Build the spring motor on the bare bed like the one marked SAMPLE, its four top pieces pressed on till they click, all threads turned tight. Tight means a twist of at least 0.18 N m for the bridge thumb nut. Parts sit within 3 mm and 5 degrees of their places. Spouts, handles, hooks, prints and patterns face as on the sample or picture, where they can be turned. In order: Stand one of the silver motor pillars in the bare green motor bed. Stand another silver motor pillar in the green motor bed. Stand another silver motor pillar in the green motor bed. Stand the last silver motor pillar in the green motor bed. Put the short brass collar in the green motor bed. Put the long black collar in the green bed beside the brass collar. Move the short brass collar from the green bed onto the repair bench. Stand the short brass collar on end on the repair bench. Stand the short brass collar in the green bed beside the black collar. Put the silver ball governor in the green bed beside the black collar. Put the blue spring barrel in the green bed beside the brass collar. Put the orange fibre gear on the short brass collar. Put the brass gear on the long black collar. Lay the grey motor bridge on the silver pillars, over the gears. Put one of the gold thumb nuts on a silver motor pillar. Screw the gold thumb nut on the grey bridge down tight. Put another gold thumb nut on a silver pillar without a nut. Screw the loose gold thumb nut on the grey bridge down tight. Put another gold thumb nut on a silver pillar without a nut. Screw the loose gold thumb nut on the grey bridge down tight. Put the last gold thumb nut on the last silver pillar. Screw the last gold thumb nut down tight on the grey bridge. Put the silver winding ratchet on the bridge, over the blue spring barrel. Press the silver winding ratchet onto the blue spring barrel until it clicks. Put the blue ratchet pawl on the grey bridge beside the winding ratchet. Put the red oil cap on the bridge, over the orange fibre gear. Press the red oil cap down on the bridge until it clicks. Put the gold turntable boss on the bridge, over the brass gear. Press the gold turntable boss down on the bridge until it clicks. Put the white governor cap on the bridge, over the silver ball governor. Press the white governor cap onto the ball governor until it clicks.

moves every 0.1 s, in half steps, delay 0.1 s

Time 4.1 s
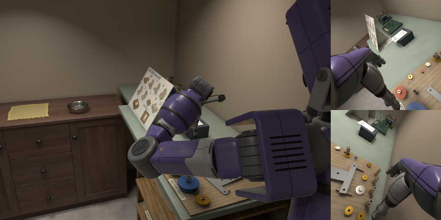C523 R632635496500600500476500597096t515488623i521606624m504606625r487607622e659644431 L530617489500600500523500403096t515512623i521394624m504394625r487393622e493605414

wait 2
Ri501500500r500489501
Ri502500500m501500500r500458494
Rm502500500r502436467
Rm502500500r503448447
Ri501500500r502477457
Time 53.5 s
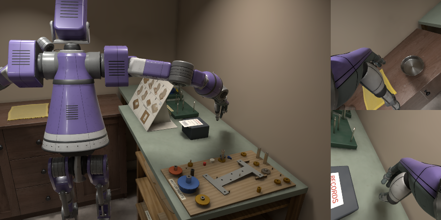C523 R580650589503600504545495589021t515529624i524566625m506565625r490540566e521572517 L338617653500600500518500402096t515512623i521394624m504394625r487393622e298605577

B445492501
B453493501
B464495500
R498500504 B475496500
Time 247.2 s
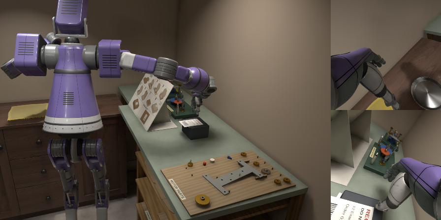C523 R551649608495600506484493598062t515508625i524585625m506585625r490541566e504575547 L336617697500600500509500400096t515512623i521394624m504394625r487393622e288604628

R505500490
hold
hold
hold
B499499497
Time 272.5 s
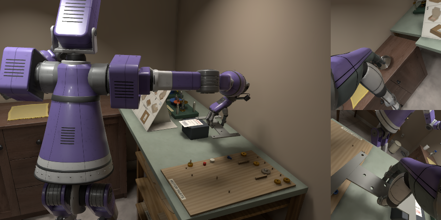C523 R571643551501600500403501475041t515518624i524574626m506574626r490543556e545576512 L376617614500600500500500400096t515512623i521394624m504394625r487393622e322604550

B549516508
B557519510
B562520510
B566521511
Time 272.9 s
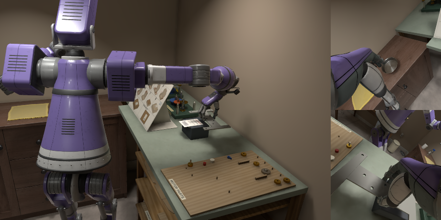C523 R564643571501600500404501473041t515518624i524574626m506574626r490543556e539576534 L368617630500600500503500400096t515512623i521394624m504394625r487393622e315604567

B567522511
R499498503 B563521511
B561520511
B555518510
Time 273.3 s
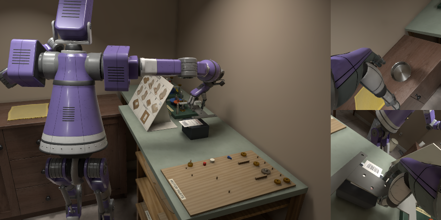C523 R552643602501600500405501470041t515518624i524574626m506574626r490543556e528576564 L355618655500600500506500400096t515512623i521394624m504394625r487393622e303604590

B547515508
B538512506
B526508504
B513505503
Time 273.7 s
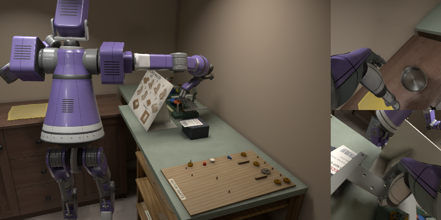C523 R541643630501600500405501468041t515518624i524574626m506574626r490543556e520576587 L342618677500600499508499400096t515512623i521394624m504394625r487393622e294604607

B508502502
B515500503
B532500505
B547501507
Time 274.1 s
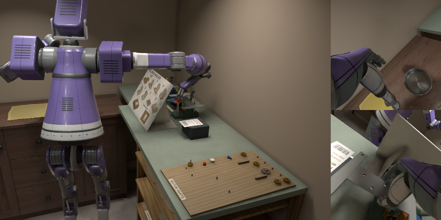C523 R539643634501600501406501467041t515518624i524574626m506574626r490543556e518576593 L340617680500600500509500400096t515512623i521394624m504394625r487393622e292604612

B556502509
B556502509
B550502508
B536502505
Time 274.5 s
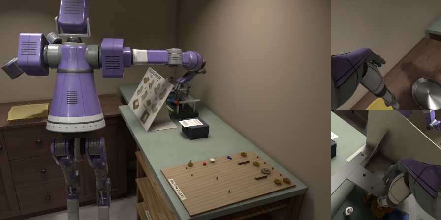C523 R534643660501600500406501465041t515518624i524574626m506574626r490543556e514576617 L334618701500600500512500401096t515512623i521394624m504394625r487393622e289604630

B519501503
hold
hold
hold
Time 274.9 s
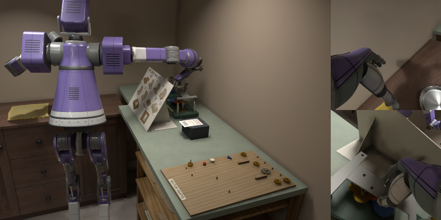C523 R532643672501600500407501464041t515518624i524574626m506574626r490543556e512576628 L331618711500600499513499401096t515512623i521394624m504394625r487393622e286604639

hold
hold
hold
hold
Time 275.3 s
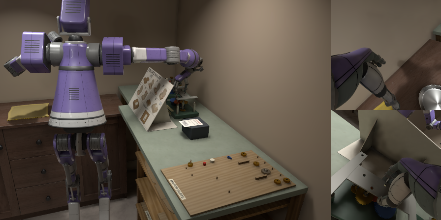C523 R532643670501600500407501464041t515518624i524574626m506574626r490543556e512576627 L332617709500600500513500401096t515512623i521394624m504394625r487393622e287604638

R499510498498500501500
R496522500t504529492i498484496
R497522502497500499500
R498512501
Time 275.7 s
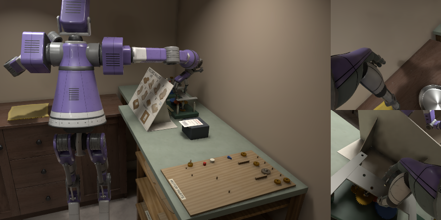C523 R532646670500600499407500464041t515518624i524574626m506574626r490543556e512577629 L332617709500600500513500401096t515512623i521394624m504394625r487393622e286604638

R500504500
hold
hold
Rt501529492
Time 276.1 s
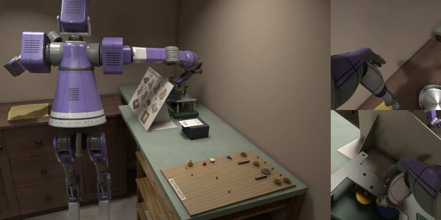C523 R532648670501600499407500464041t517518625i523574626m506574625r490543556e512577630 L332617709500600500513500401096t515512623i521394624m504394625r487393622e286604639

hold
R500502500500496500500
R498506501497492499500
hold
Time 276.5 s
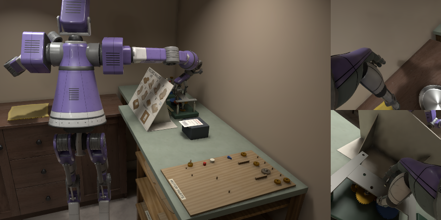C523 R532648670501600499407500464041t517518625i523574626m506574625r490543556e511577630 L332617709500600500513500401096t515512623i521394624m504394625r487393622e286604639

hold
hold
hold
Rt500529492i499485496
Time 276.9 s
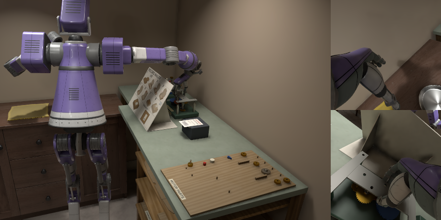C523 R531649671501600498408500460041t516518625i523574626m506574625r490543556e511578631 L332617709500600500513500401096t515512623i521394624m504394625r487393622e286604639

hold
R500500500
R502500499503500501500
R502504499
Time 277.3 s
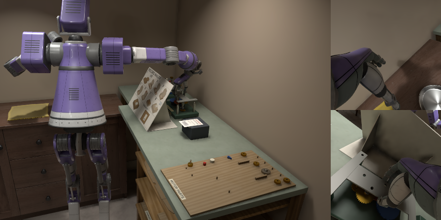C523 R532649671501600498408500461041t515518624i524574625m506574625r490543556e511578631 L332617709500600500513500401096t515512623i521394624m504394625r487393622e286604639

R500508500
R500510500
R500510500
R500496500
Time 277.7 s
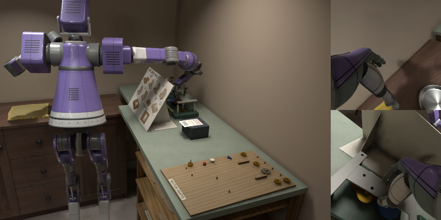C523 R532650671501600499408500461041t514518624i524573625m506574625r490543556e511578632 L332617709500600500513500401096t515512623i521394624m504394625r487393622e286604638

hold
hold
Rt504530492i499486497
hold
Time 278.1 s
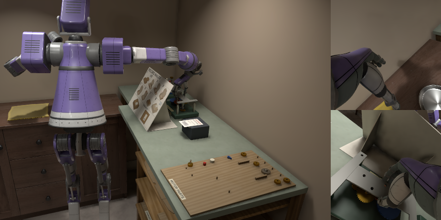C523 R532650671501600499408500461041t514517624i524573625m506574625r490543556e511578631 L332617709500600500513500401096t515512623i521394624m504394625r487393622e287604639

hold
R499498498500504500500
R498498497500506500500
R498498497500506500500
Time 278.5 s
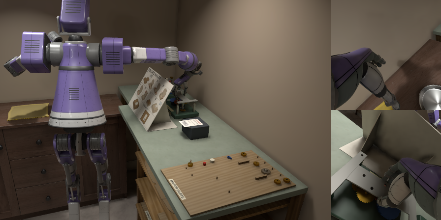C523 R532650671501600499408500461041t515517624i524573625m506574625r490543556e511578631 L332617709500600500513500401096t515512623i521394624m504394625r487393622e286604639

R499500498500506500500
hold
R500498500500504500500
hold
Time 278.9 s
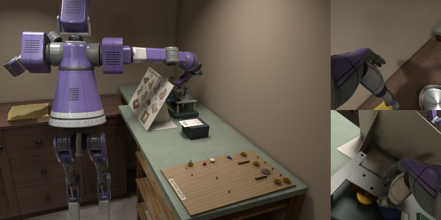C523 R531650670501600499406500465041t515517624i524573625m506574625r490543556e512578630 L332617709500600500513500401096t515512623i521394624m504394625r487393622e286604639

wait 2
R500498500
hold
R500500500
hold
R500502500
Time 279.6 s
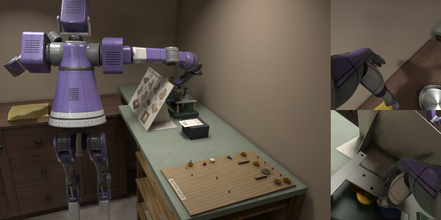C523 R531650670501600499406500466041t515517624i524573625m506574625r490543556e512578630 L332617709500600500513500401096t515512623i521394624m504394625r487393622e286604639

R500506500
R500510500
R500510500
R500510500
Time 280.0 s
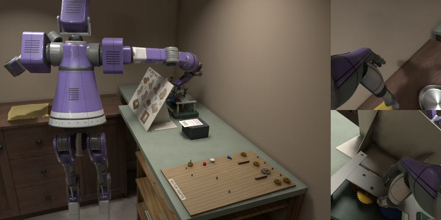C523 R531651670501600499406501466041t515517624i524573625m506574625r490543556e511578631 L332617709500600500513500401096t515512623i521394624m504394625r487393622e286604639

R500510500
R500510500
R500496500
R500488500
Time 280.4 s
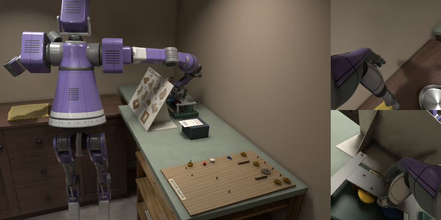C523 R531654670501600499406500466041t515517624i524573625m506574625r490543556e511579632 L332617709500600500513500401096t515512623i521394624m504394625r487393622e286604638

hold
Rt505530492i498486497
hold
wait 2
R500498500500498500500
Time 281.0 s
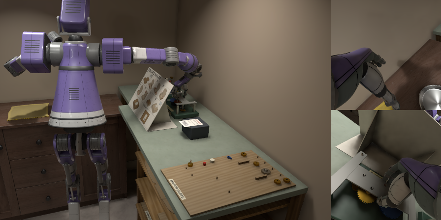C523 R531653670501600499406501466041t516517624i524574625m506574625r490543556e511579631 L332617709500600500513500401096t515512623i521394624m504394625r487393622e286604639

hold
R500500500
R500502500
R502506499
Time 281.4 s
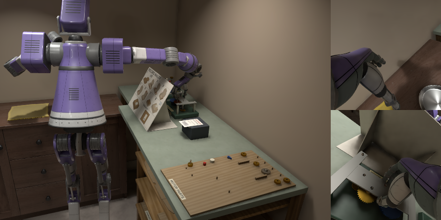C523 R531653670501600499406501465041t516517624i524574625m506574625r490543556e511579631 L332617709500600500513500401096t515512623i521394624m504394625r487393622e286604639

R502508499
hold
R500498500
hold
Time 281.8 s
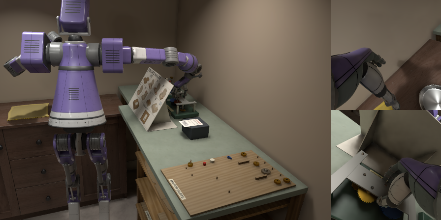C523 R531654670501600499406500465041t516517624i524574625m506574625r490543556e511579632 L331617709500600500513500401096t515512623i521394624m504394625r487393622e286604638

hold
hold
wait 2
R502498499
R502496499
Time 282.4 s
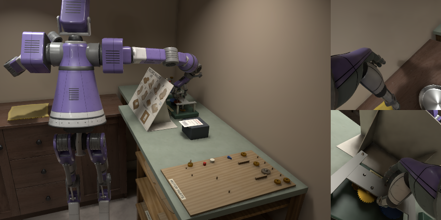C523 R531653670501600499406501465041t516517624i524574625m506574625r490543556e511579632 L332617709500600500513500401096t515512623i521394624m504394625r487393622e286604639

Rt503530492
hold
R500500500
R500504500
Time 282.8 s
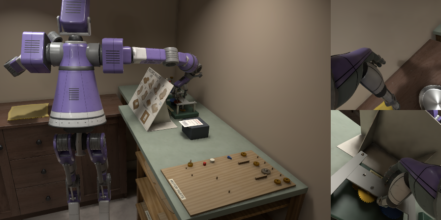C523 R532653670501600499406501465041t516518624i524574625m506574625r490543556e511579632 L332617709500600500513500401096t515512623i521394624m504394625r487393622e286604639

R500508500503500501500
hold
R500498500500500500500
hold
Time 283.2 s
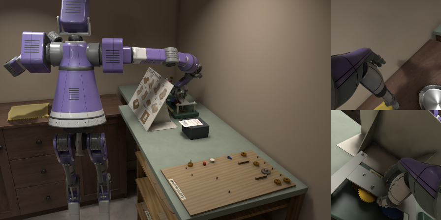C523 R532654670501600500407501464041t516517624i524574625m506574625r490543556e511579632 L332617709500600500513500401096t515512623i521394624m504394625r487393622e287604639

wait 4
Rt503529493m500487496
R500500500t501514498i499493499m500494499
Rt500499500i500501500m499500500
Rm500501500
Rt500499500i500502500m500502500
Rt500499500i500502500m500502500
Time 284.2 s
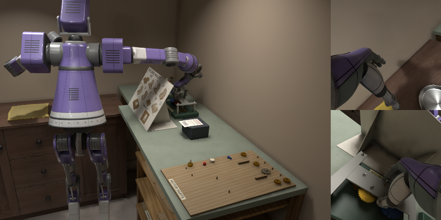C523 R532654670501600499407500464044t515516625i524575625m506575626r490543556e511579632 L332617709500600500513500401096t515512623i521394624m504394625r487393622e286604639

Rt500497500i500503500m500503500
Rt500492500i500508500m500508500r500498504
Rt500494500i500507500r500499505
Rt500497500r500499505
Rr500499506
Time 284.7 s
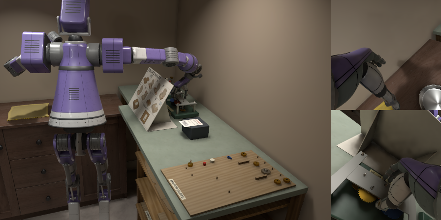C523 R532654670501600500407500465059t515509625i524583625m506583626r490542560e511579632 L332617709500600500513500401096t515512623i521394624m504394625r487393622e286604639

R500484500t500501500r500499505
R500458500r500499504
R500442500
R500440500
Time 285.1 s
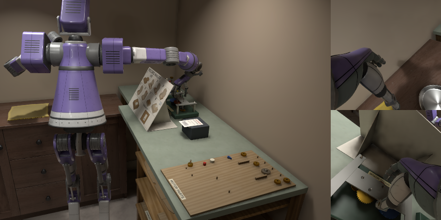C523 R532649670501600500406501465059t515510625i524584625m506584626r490540565e511578630 L332617709500600500513500401096t515512623i521394624m504394625r487393622e286604639

R500456500
hold
hold
hold
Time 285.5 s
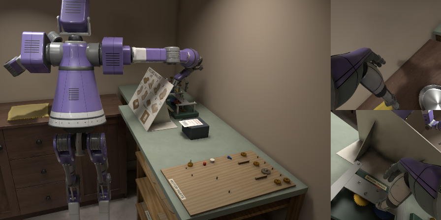C523 R532642670501600500407500464059t515510625i524584625m506584626r490540566e513576627 L332617709500600500513500401096t515512623i521394624m504394625r487393622e286604638

R501500502500502500500i500499500m500499500
R499498510500510500500t500506500i500494500m500493500
R497498523500520500500t500511500i500488500m500488500
R496498540500536500500t500511500i500488500m500487500
R496498554500548500500t500510500i500495500m500494500
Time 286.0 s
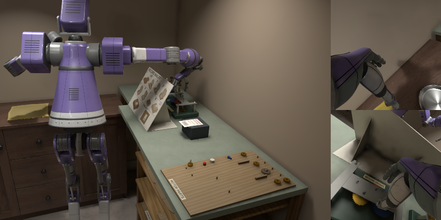C523 R532641672501600499404500471048t515514625i524578625m506578626r490540566e512576628 L332617709500600500513500401096t515512623i521394624m504394625r487393622e286604639

R495496564500560500500t500503500i500496500m500496500
R493496570500564500500t500503500
R495496569502564499500t500503499i500497500m500496499
R495494571502566499500t501512497i499493499m500493498r500500498
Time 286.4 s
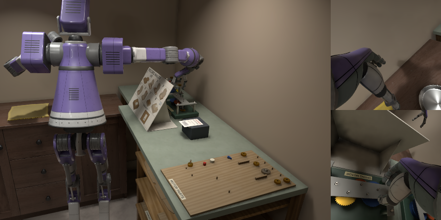C523 R530641684500600498400500510032t515522625i524570625m506570626r490540566e510577633 L332617709500600500513500401096t515512623i521394624m504394625r487393622e287604639

R495494569502564499500t500501500i500499500m500500499r500500501
R495494569502564499500i500501500m500502500r500500501
R495496564502560499500m500504501
R496496554502552499500
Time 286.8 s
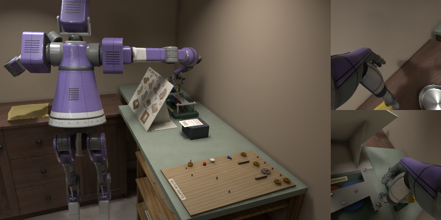C523 R529640699500600498415501553026t515527624i524568625m506568625r490540566e511577633 L332617709500600500513500401096t515512623i521394624m504394625r487393622e286604639

R496496540503536501500
R499498524503522501500
R499500510500510500500
hold
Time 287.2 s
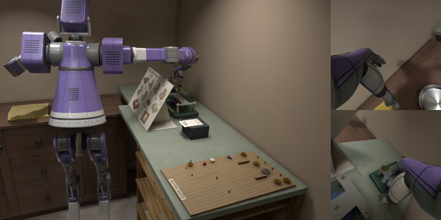C523 R528639708500600499433500574029t515525625i524569625m506569625r490540566e511576631 L332617709500600500513500401096t515512623i521394624m504394625r487393622e286604639

hold
B499500500
B492501496
B480502490
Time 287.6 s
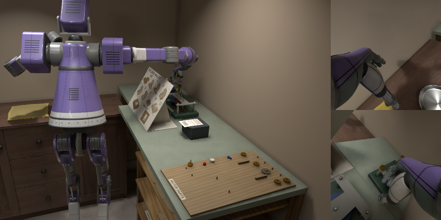C523 R528639708500600499434501575029t515525625i524569625m506569625r490540566e511576631 L332617709500600500513500401096t515512623i521394624m504394625r487393622e286604638

B465503483
B452505478
B443506473
B436507470
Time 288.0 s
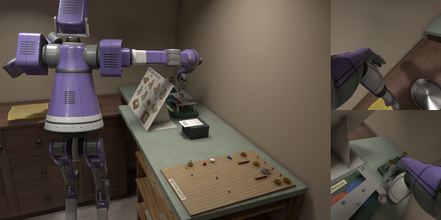C523 R535639686500600499438501578029t515525625i524569625m506569625r490540566e513576614 L338617697500600500508500400096t515512623i521394624m504394625r487393622e289604630

B436507469
B441506472
B448505475
B460504481
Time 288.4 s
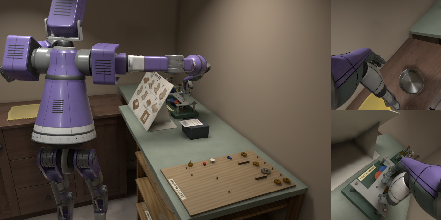C523 R542639646500600499445501583029t515525625i524569625m506569625r490540566e514576577 L347617674500600500499500400096t515512623i521394624m504394625r487393622e293604613

B472503486
B487501493
B496499497
B496495497
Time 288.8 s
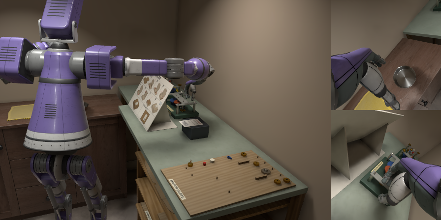C523 R544639631500600499448500585029t515525625i524569625m506569625r490540566e514576559 L350617665500600500496500400096t515512623i521394624m504394625r487393622e294604604

B490490493
B483485489
B477481485
B472478482
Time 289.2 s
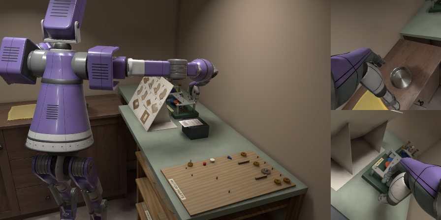C523 R550639624500600499450501586029t515525625i524569625m506569625r490540566e518576554 L357617663500600500493500400096t515512623i521394624m504394625r487393622e298604602

B469475479
B466471477
B462468475
B458466472
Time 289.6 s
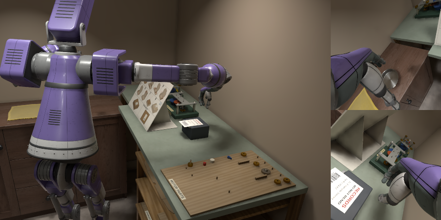C523 R565639601500600499455501589029t515525625i524569625m506569625r490540566e528576533 L375617651500600500487500401096t515512623i521394624m504394625r487393622e311604595

B456464471
B455463470
B453461469
B453461468
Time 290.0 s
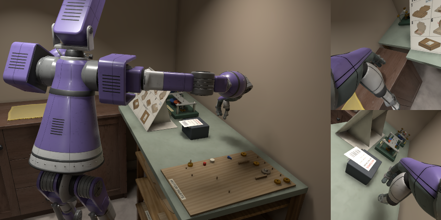C523 R583639566500600499462501593029t515525625i524569625m506569625r490540566e540576504 L398617633500600500479500402096t515512623i521394624m504394625r487393622e330604582

B452461468
B453461468
B454463470
B456464471
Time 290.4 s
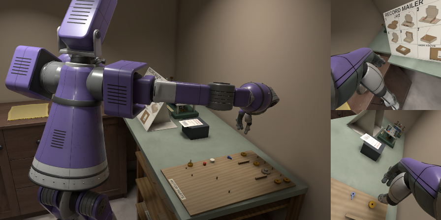C523 R600639528499600499471501596029t515525625i524569625m506569625r490540566e551576469 L421617611500600500470500405096t515512623i521394624m504394625r487393622e349604567

B458466472
B462468474
B465471476
B468473478
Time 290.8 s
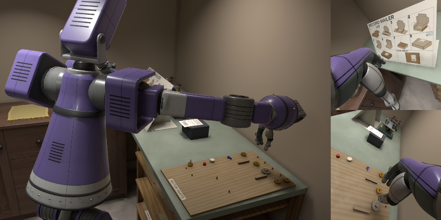C523 R611639494499600499479501598029t515525625i524569625m506569625r490540566e558576439 L439617590500600500463500407096t515512623i521394624m504394625r487393622e364604552

B473477482
B476480484
B481484487
B487488491
